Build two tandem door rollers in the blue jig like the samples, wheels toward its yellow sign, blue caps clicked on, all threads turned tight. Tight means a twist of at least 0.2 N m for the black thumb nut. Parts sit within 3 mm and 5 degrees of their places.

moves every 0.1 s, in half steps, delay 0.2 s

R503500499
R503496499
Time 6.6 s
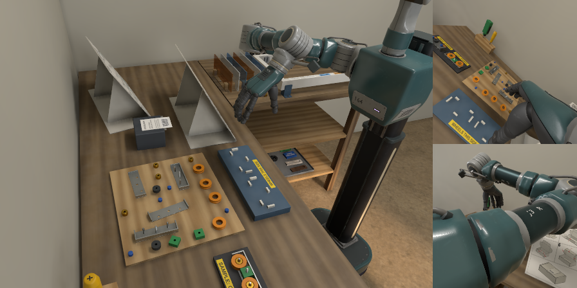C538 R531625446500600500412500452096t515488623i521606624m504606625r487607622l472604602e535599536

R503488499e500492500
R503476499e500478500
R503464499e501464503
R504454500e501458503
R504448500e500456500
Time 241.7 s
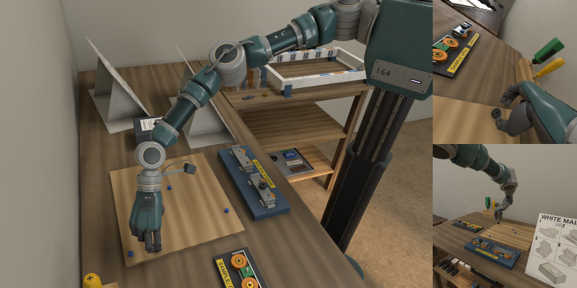C538 R462679375500600500501500400033t515523624i524570625m506571626r490540566l478540559e509589449

R504526500e524540478
R506528503e526540474
R506522503
R506512503
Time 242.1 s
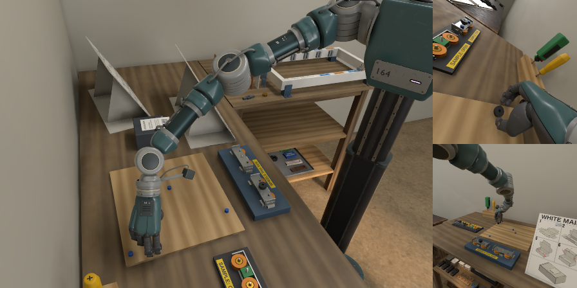C538 R462685375500600500501500400033t515523624i524570625m506571626r490540566l478540559e512595446

R506504501
hold
hold
hold
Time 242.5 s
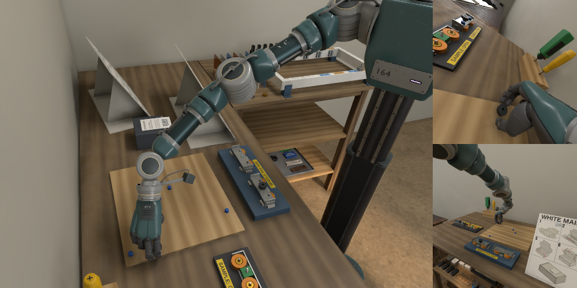C538 R462687375500600500501500400033t515523624i524570625m506571626r490540566l478540559e514597444

hold
hold
hold
R506494503
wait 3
Rt500506500i500496501m500494500
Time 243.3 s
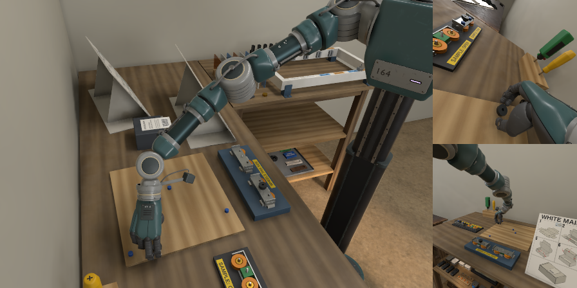C538 R462686375500600500501500400033t515523624i524570625m506571626r490540566l478540559e514597444

R506498503
Ri500495500m500494500
Rt500505500i500493500m500494500
Rt500504500i500493500m500494500
Rt500501500i500498500m500499500
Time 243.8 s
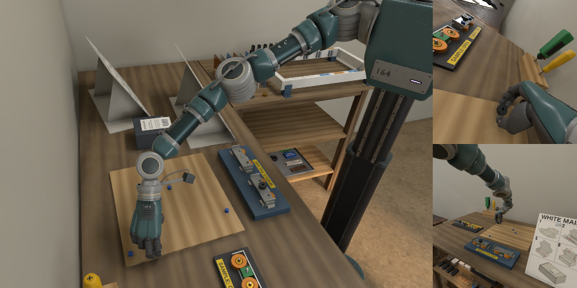C538 R462687375500600500501500400022t515528625i524566626m506565626r490540566l478540559e514597444

Rt501506498i499498498m500498498r500500499
Rt502511497i499497498m500497498r500500497l501500498
Rt502513496i499495498m500495497
Rr500500497l501500497
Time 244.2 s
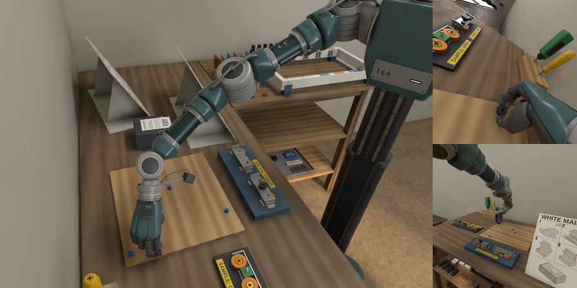C538 R462687375500600500501500400020t515528625i524564626m506563626r490540566l478540559e514597444

R506486503500498500500i499493498m500494498r500500497
R508470505500492500500t501511497r500500497l500500498
R515454515500476500500r500500497l500500498
R527442533500454500500
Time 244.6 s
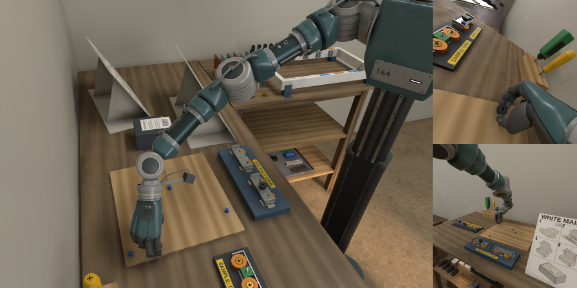C538 R462685375500600500502500400018t515530624i524564625m507563625r490540562l479540556e513596446

R543440556500432500500r500500497l500501498
R559446580500414500500
R574460597500404500500r500501498l500501498e481470556
R581470608498398498500e485470553
